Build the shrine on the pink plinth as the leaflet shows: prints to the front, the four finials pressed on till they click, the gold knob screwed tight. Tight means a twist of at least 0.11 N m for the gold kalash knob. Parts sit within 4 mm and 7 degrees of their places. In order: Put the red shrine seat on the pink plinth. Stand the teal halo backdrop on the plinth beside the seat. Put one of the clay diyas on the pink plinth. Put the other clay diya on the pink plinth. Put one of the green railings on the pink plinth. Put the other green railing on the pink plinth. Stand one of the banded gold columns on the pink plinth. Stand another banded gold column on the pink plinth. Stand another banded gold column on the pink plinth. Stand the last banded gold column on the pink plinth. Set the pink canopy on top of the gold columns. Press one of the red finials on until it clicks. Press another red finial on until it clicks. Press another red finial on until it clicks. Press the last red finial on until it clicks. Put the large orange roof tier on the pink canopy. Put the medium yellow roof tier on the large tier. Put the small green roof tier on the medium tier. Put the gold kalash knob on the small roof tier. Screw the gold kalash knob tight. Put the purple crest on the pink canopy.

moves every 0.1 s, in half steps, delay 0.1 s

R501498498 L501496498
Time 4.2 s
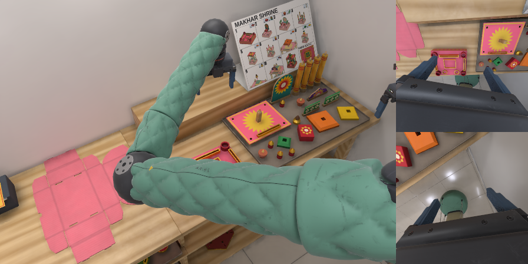C548 R666711458500600500596500526110e746701370 L507686466500600500596500526110e463649348

B501503502
B504510507
L499498497 B508519514
B512528521
L488504497 B516537527
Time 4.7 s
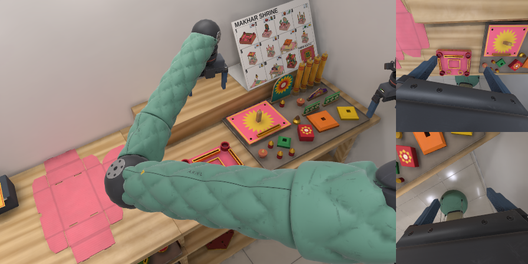C548 R652711460499600500595501530110e733701376 L493685462499600500595501530110e453649342

B519544532
R497496496 B520549536
B522554540
B523556541
B522555541
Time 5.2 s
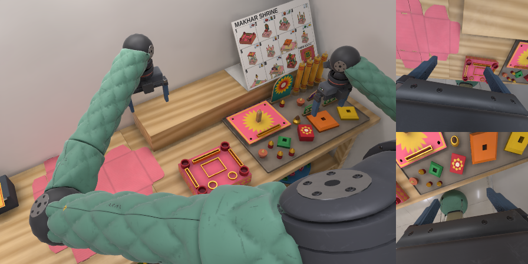C548 R604711464500600500591500541110e701701389 L446686446500600500591500542110e425649325

B521553540
B521551538
B518545533
B515538528
B512529521
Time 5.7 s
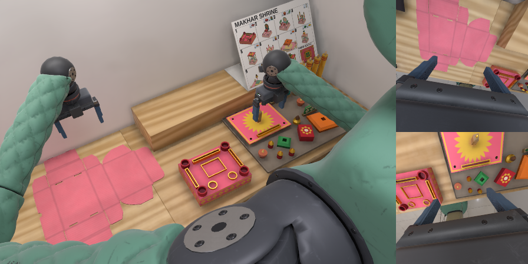C548 R549710459501600500584500554110e652701400 L394686419501600500584500554110e389649294

B509519514
B504509507
hold
hold
hold
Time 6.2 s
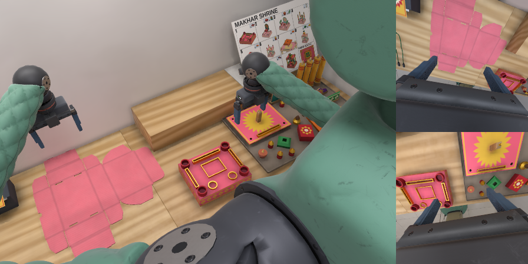C548 R540711458500600500582500557110e644701402 L387685414500600500582500557110e383649288

hold
hold
hold
hold
hold
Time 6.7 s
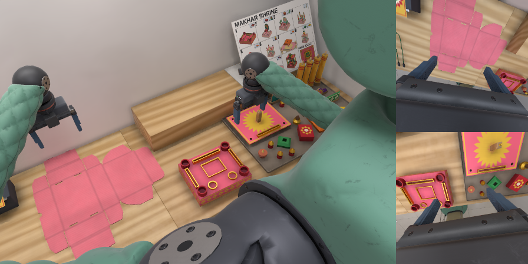C548 R539711458500600500583500557110e643701402 L386686414500600500582500557110e383649288

hold
R507486501500500500462e498488520
R514476502500504500500e514476532
R540484509500512500500e550458537
R567504518500518500500e584442533
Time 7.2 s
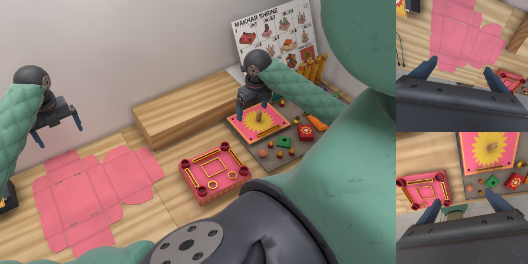C548 R541708459500600500584500554093e646699405 L386686414500600500582500557110e384649288

R585524523500524500500e608426530
R589542524499528501500e613412530
R590554525499526501500e598422514
R590554525500522500500e573454488
R589556524500522500500e558476469
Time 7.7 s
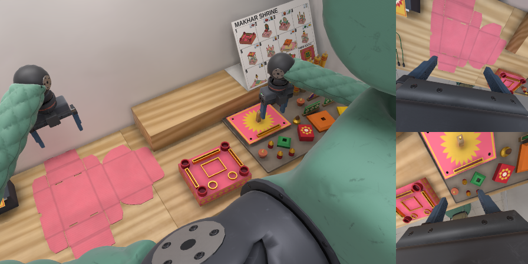C548 R566719466500600500595500532072e678676409 L387685414500600500582500557110e384649288

R586556524501524501500
R586556524501524501500
R590558522500522500500
R585554523501524499500
R582554523501526499500
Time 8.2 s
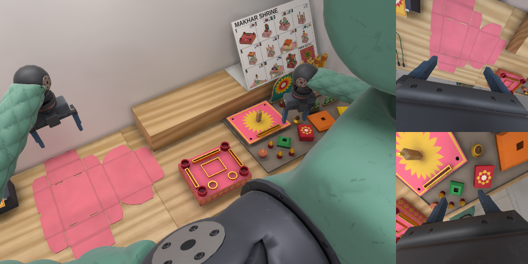C548 R590736473500600500599500511072e692672398 L387685414500600500582500557110e384649288

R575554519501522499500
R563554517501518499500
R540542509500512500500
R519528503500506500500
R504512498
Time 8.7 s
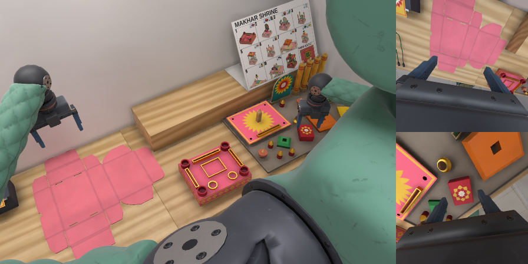C548 R604748478500600499600500496072e695672392 L387685414500600500582500557110e384649288

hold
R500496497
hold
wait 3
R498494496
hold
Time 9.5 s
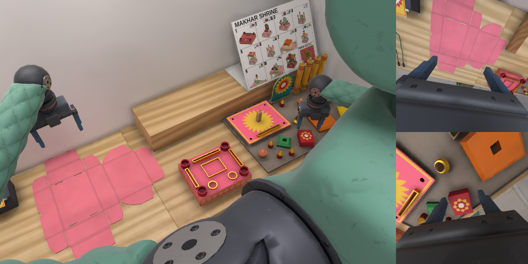C548 R604749477500600500600500496072e695672392 L387685414500600500582500557110e384649288

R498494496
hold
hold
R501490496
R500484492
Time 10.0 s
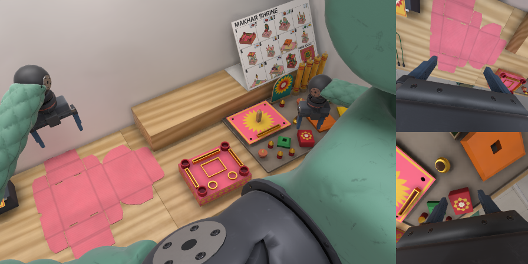C548 R604748477500600500600500496072e695672392 L387685414500600500582500557110e384649288

R493488478
R490496464501498501500
R491508462503496500500
R491518471
R495528482
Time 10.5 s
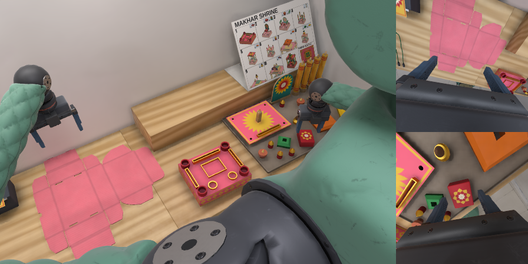C548 R602749471500600501600500498072e697672389 L387685414500600500582500557110e384649288

R498532493
R500526497
R500520497
R500512497
R500508497
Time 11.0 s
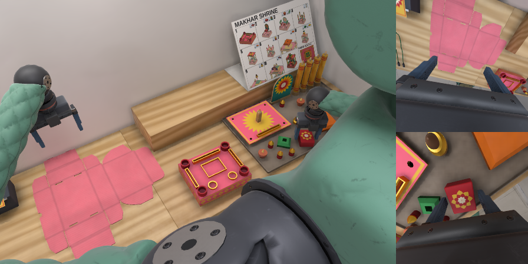C548 R602757469500600501600500498072e695675387 L387685414500600500582500557110e384649289

hold
hold
R500496497500500500460
R500496497500500500460
R501496499500500500460
R501496499500500500460
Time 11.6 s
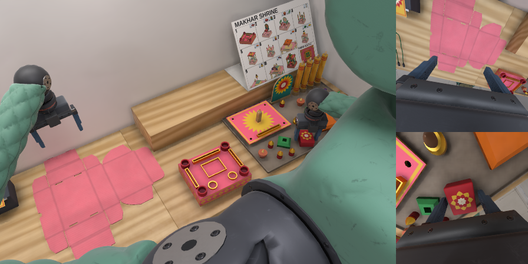C548 R602758469500600501600500498066e695676387 L387685414500600500582500557110e384649288

R500498497500500500490
R500498497500500500490
R500494497500500500490
R500486497
R497474497
R485452492500504500500
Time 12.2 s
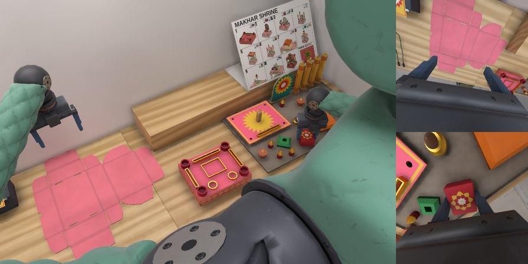C548 R601755470500600500600500498055e695675387 L387685414500600500582500557110e384649288

R468434485500510500500
R442436472500518500500
R420448463500526500500
R412466460500530500500
R410478459500532500500
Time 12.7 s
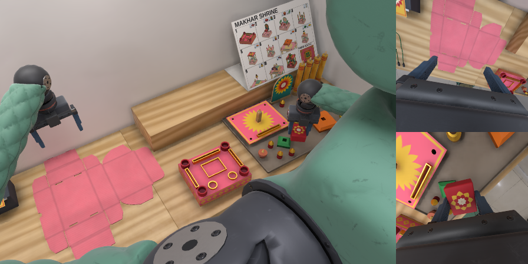C548 R585742463500600501598500479055e687682387 L387685414500600500582500557110e384649288

R407484456500530500500
R404486457500526500500
R403488455500528500500
R400488453500530500500
R403488455500530500500
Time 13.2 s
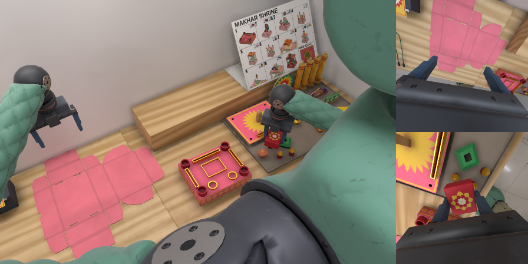C548 R559739451501600500588500453055e665700384 L387686414500600500582500557110e384649288

R402488457501530501500
R402488457501530501500e393550490
R403488455500530500500e392546488
R403488455500530500500e389542486
R406490458500528500500e392534483
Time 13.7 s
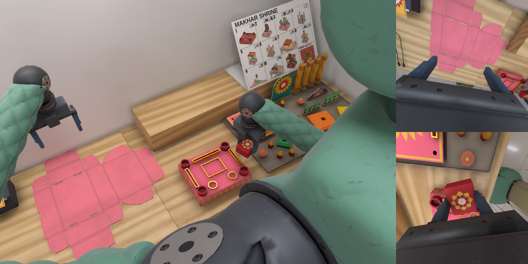C548 R532736440501600500571500430055e638713379 L386686414500600500582500557110e384649288

R409492458500530500500e391530477
R413496462501530501500e397526474
R416508462501530501500e404522469
R428518467501524501500e417516473
R455524478499514501500e448508483
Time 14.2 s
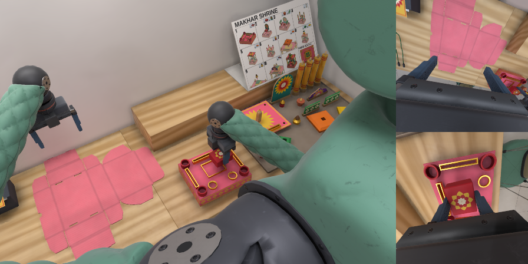C548 R508737429501600501550500414055e614720370 L386686414500600500582500557110e384649288

R480524490499508501500
R497514497
hold
hold
hold
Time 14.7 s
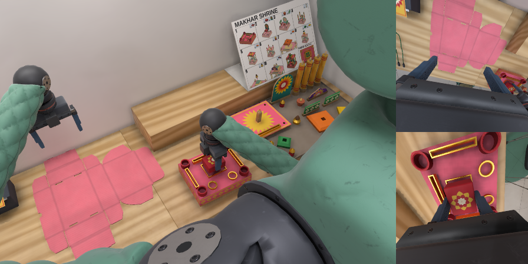C548 R505741428500600500547500412055e611720368 L386685414500600500582500557110e384649289

hold
hold
R504498501
hold
hold
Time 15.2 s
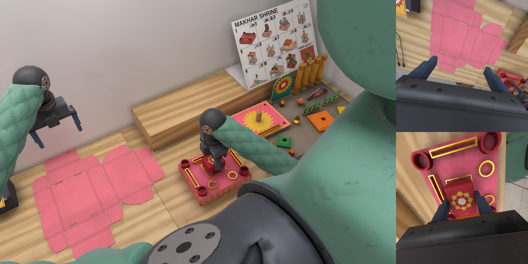C548 R505741428500600500547500412055e612720368 L386686414500600500582500557110e384649288

hold
R503498500
hold
R503502500
R503508497
R503512497
R501516499
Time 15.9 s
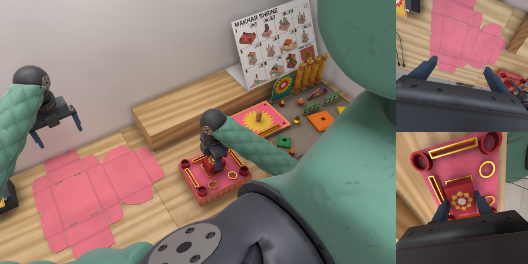C548 R505743428500600500547500412055e612720368 L386686414500600500582500557110e384649288

R501518499
R503516500
R504512498
hold
hold
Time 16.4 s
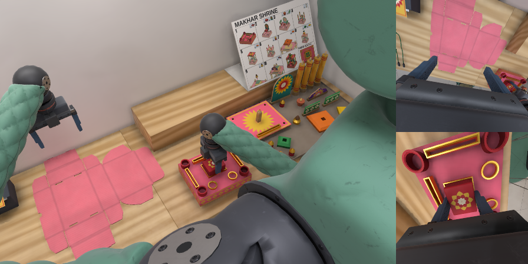C548 R505747428500600500547500412055e612720367 L386686414500600500582500557110e384649289

R503500497500500500514
R503500497500500500513
hold
R503500500
R503496500
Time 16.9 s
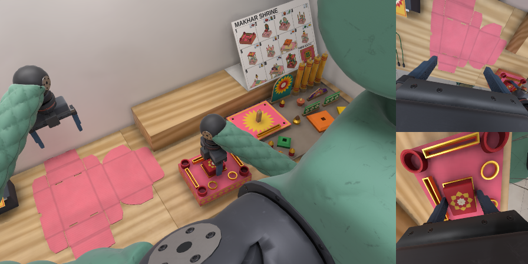C548 R505747428501600500547500412068e612720367 L386686414500600500582500557110e384649289

R503490500
R503484500
R503470500
R503456503e487496520
R515440519e490494534
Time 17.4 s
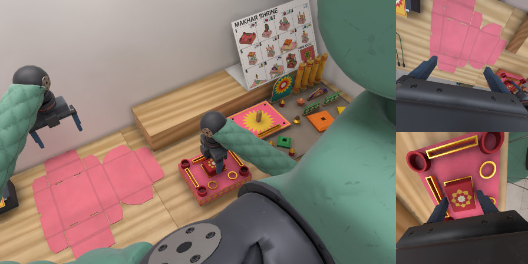C548 R505743428500600500547500412068e612720367 L386686414500600500582500557110e384649289

R532432540500500500460e496490543
R550444558500500500460e508488545
R560464571500500500460e519484547
R566476582500500500460e527482551
R566480585e527482551
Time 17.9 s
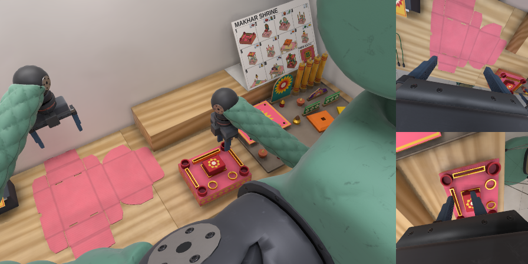C548 R518729444500600500547500412021e618717379 L386686414500600500582500557110e384649289

R566484585e526480548
R568484583e526478548
R566484582500498500500e526478548
R568484583e543466566
R566486585e572442590
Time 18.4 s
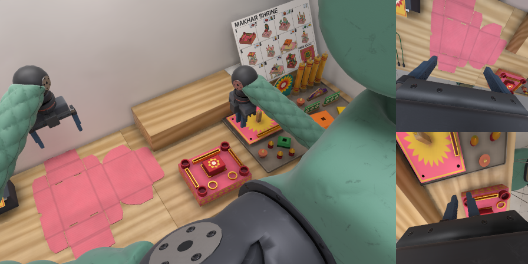C548 R535725468500600500548500412021e629710391 L386686414500600500582500557110e384649288

R568486583e592422605
R569484584e593410606
R569484584e575418590
R568484583e542442557
R565484580e520462537
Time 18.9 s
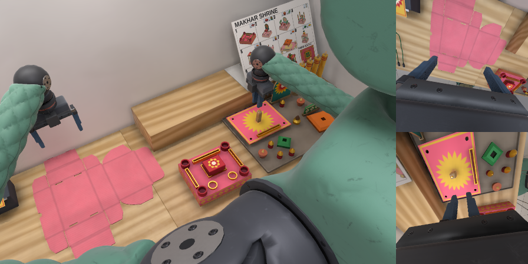C548 R554722491501600500548500412021e652691413 L387685414500600500582500557110e383649288

R563482582
R565482580500498500500
R568482583
R563484582
R565484580
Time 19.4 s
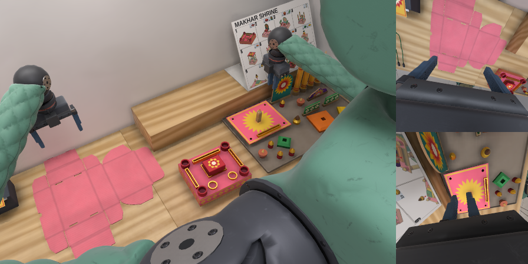C548 R571718514500600500549500413021e656682421 L387686414500600500582500557110e384649288

R565486578
R560490576
R551500563e489474533
R535506542
R518514519
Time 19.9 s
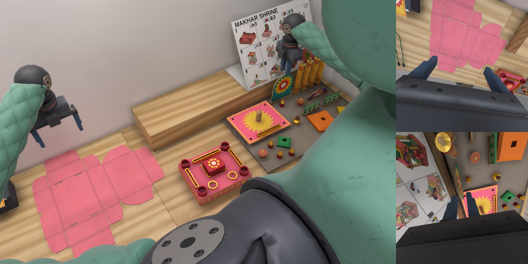C548 R586718532500600499549499413021e658675428 L387685414500600500582500557110e384649288

R504508504
hold
hold
R500496497
hold
R498496496
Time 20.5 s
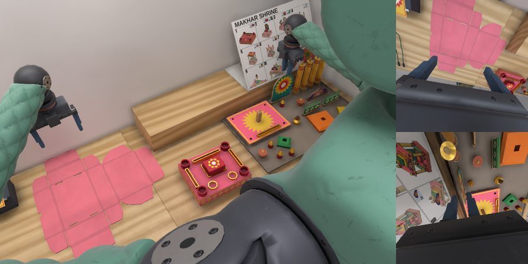C548 R587720533500600500549500413021e657675428 L387685414500600500582500557110e384649288

hold
hold
hold
R498504496501498501500
R496512496
R496526496500498500500
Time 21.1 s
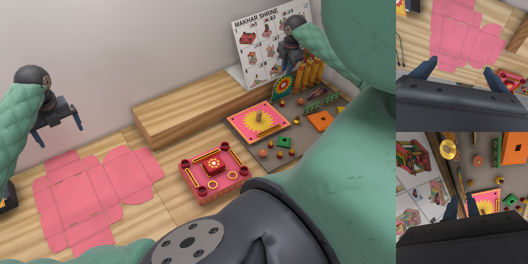C548 R586721533500600500550500413021e657675427 L387685414500600500582500557110e384649288

R498536496
R500538497
R501530499
R500518497
R501510496
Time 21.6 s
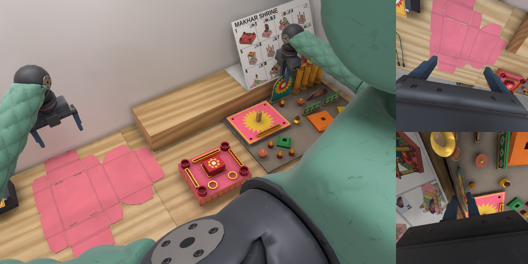C548 R586731533500600500550500413021e655678426 L387685414500600500582500557110e384649288

hold
hold
R500496497500500500479
hold
hold
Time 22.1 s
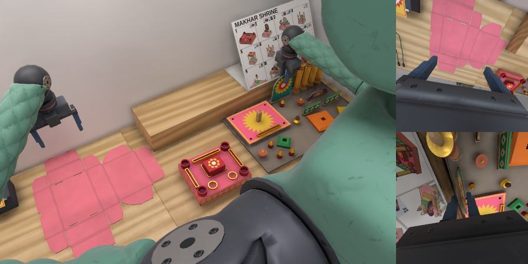C548 R586731533500600500550500413015e655678426 L387685414500600500582500557110e384649288

hold
R500494497
R500488497
R500478497
R500464497
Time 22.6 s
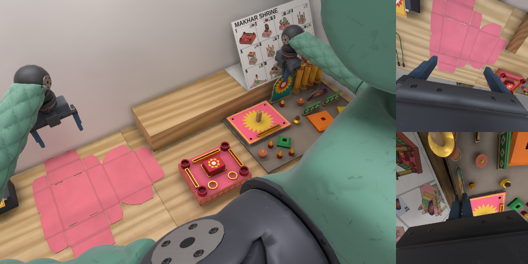C548 R586730533500600500550500413004e655678426 L387685414500600500582500557110e384649288

R500448494
R492428488
R480414477
R464418459e491492513
R448428442e486500509
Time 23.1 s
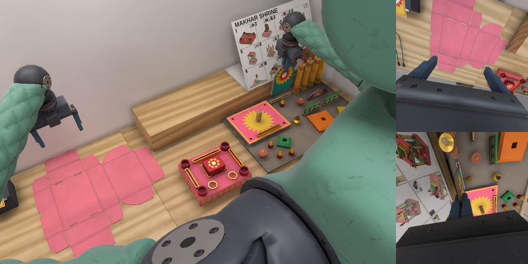C548 R582711528500600500550500413004e658675427 L387685414500600500582500557110e383649288

R437448432e489496512
R430462426e497486516
R430476423500502500500e501476520
R428486421e491488516
R427494420e485490519
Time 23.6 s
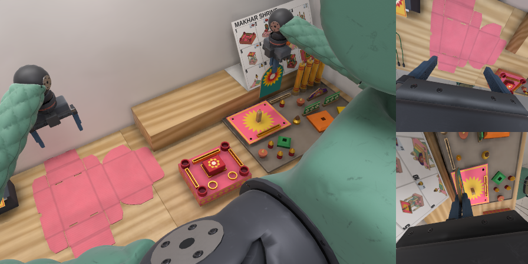C548 R563702509500600501549501413004e660671430 L387685414500600500582500557110e384649288

R425500419e474502514
R425500419499500501500e470502516
R425504419e465504517
R428504421e457516509
R427504420e451514512
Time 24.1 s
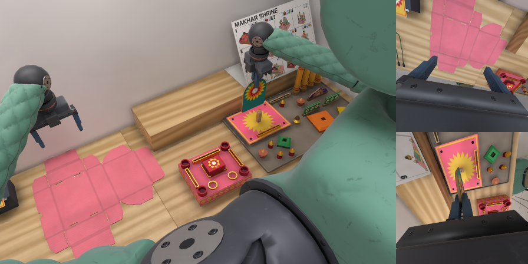C548 R543704488500600501549500413004e655672432 L387685414500600500582500557110e383649288

R427504420e453506519
R428504421500502500500e444518511
R428504419e433534499
R430506420e430540494
R428504421499500501500e427538494
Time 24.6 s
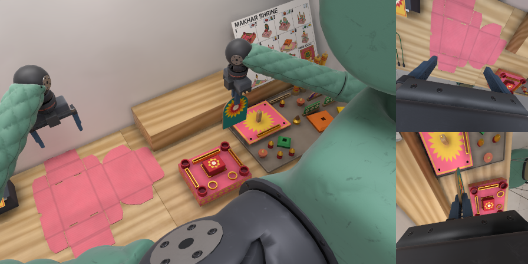C548 R523706466500600501548500413004e642677433 L386686414500600500582500557110e384649288

R430504423
R428504421
R428506421
R437512429
R447518439e441524487
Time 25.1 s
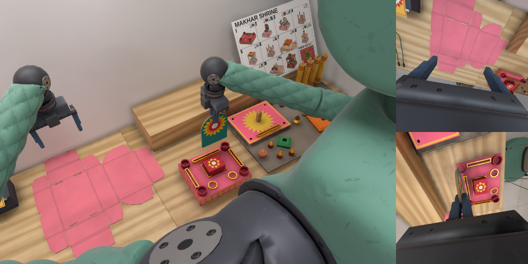C548 R503708446500600500548500413004e624687429 L386686414500600500582500557110e384649288

R467522459
R483520480
R498512493
hold
hold
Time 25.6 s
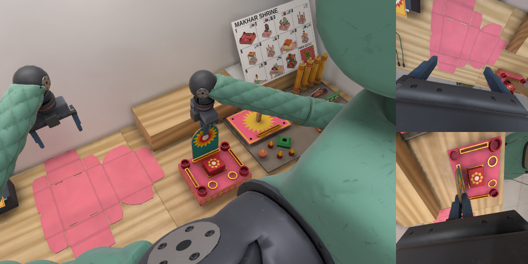C548 R498713440500600500548500413004e620690427 L386686414500600500582500557110e383649288

R503496500500502500500
hold
hold
hold
R503498500
R504498501
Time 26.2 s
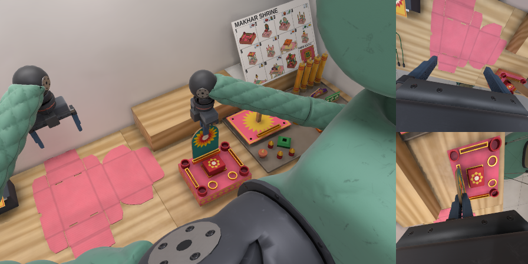C548 R498713440500600500548500412004e619690427 L386686414500600500582500557110e383649288

R507500501
hold
R503498500
hold
hold
R503504500
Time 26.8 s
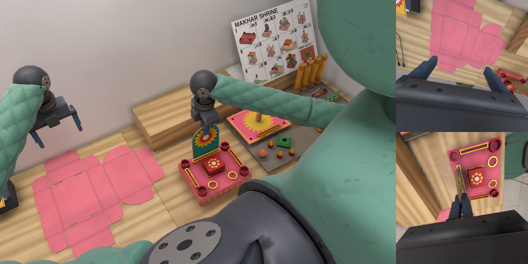C548 R498713441500600500548500412004e620690427 L386686414500600500582500557110e383649288

R503512500
R503516500
R503516500
R503516500
R504516498
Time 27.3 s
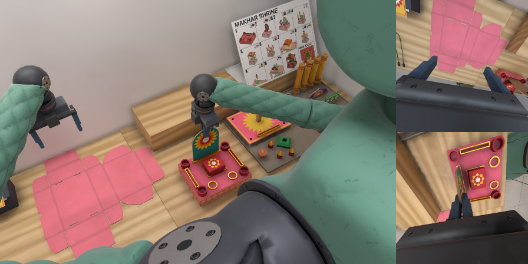C548 R498717441500600500548500412004e621691425 L386686414500600500582500557110e383649288

R504516498
R503512500
R503506500
hold
hold
R503500500500500500514
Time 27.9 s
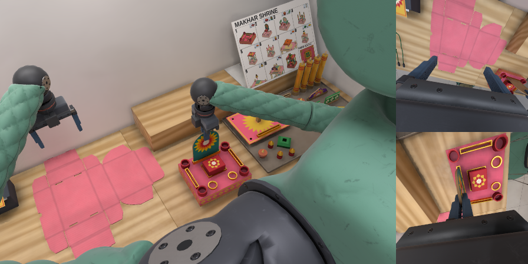C548 R498720441500600500548500412004e621692424 L386686414500600500582500557110e384649288

R503500500500500500513
hold
hold
R503490497
R503480497
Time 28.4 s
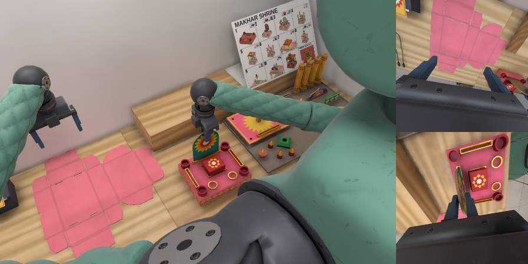C548 R498721441500600500548500412017e621692424 L386686414500600500582500557110e383649288

R503466500e487490515
R503448500e484486521
R511432502e488482522
R530422506500498500500e506474527
R557444509500494500535e541462532
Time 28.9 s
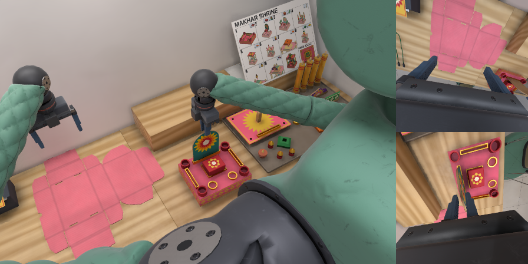C548 R499710441500600500548500412017e620689428 L386686414500600500582500557110e383649288

R584486511500492500500e577464519
R597526515500490500500e595474500
R597546515500490500500e596480487
R591556512500492500500e591480483
R586560513500492500500e583478480
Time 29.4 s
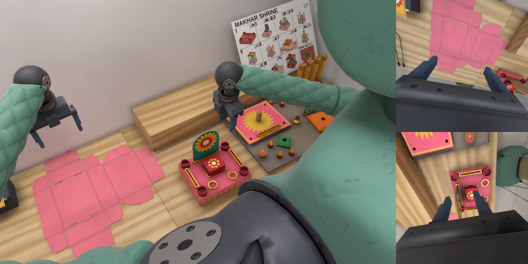C548 R522710445500600501555501416052e648680428 L387685414500600500582500557110e383649288

R586566513499492499500e581474479
R583568513500492500500
R578568512500492500500
R575572509500492500500
R568574508500492500500
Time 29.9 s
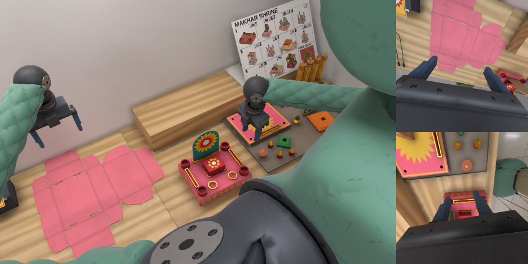C548 R544729448500600500561500421052e670672422 L386686414500600500582500557110e384649288

R554574506500494500500
R537564504
R517542502
R506522500
R501506499
